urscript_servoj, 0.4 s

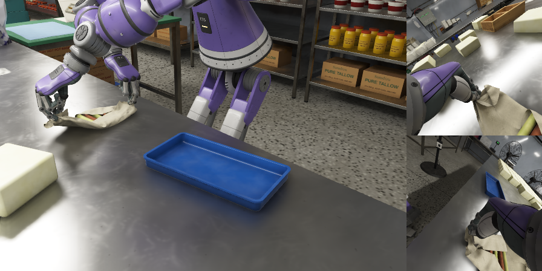R joints 75 38 -78 114 70 -55 -21, 365 14 42, 0 1 -100, 1 100 1, 0, tips 16 40 125, 23 48 125, 8 47 125, -10 43 55. L joints 114 24 -119 85 50 -36 79, 606 26 73, 1 -14 -99, -97 23 -4, 0, tips 16 -40 125, 23 -45 124, 6 -50 127, -10 -43 56. Torso joints 446. Base. Camera 944 931 466, -62 -64 -46, -72 69 0
servoj([1.3107, 0.6553, -1.3538, 1.9829, 1.2205, -0.9563, -0.3694]) # right
rq_move(255) # right
set_thumb([0.016, 0.040, 0.125]) # right
set_index([0.023, 0.048, 0.125]) # right
set_middle([0.008, 0.047, 0.125]) # right
set_ring([-0.010, 0.043, 0.055]) # right
servoj([1.9952, 0.4175, -2.0748, 1.4836, 0.8762, -0.6221, 1.3838]) # left
rq_move(255) # left
set_thumb([0.016, -0.040, 0.125]) # left
set_index([0.023, -0.045, 0.124]) # left
set_middle([0.006, -0.050, 0.127]) # left
set_ring([-0.010, -0.043, 0.056]) # left
set_torso([0.446])
set_base([0.000, 0.000, 0.0000])

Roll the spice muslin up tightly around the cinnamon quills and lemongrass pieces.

servoj([1.3107, 0.6714, -1.3516, 2.0385, 1.1217, -0.9519, -0.3223]) # right
set_thumb([0.018, 0.061, 0.116]) # right
set_index([0.021, 0.040, 0.122]) # right
set_middle([0.005, 0.039, 0.120]) # right
set_ring([-0.010, 0.043, 0.056]) # right
servoj([2.0582, 0.3842, -2.0752, 1.3243, 1.6416, -0.6429, 0.7395]) # left
set_thumb([0.017, -0.062, 0.116]) # left
set_index([0.021, -0.039, 0.121]) # left
set_middle([0.005, -0.038, 0.120]) # left
set_ring([-0.010, -0.042, 0.056]) # left
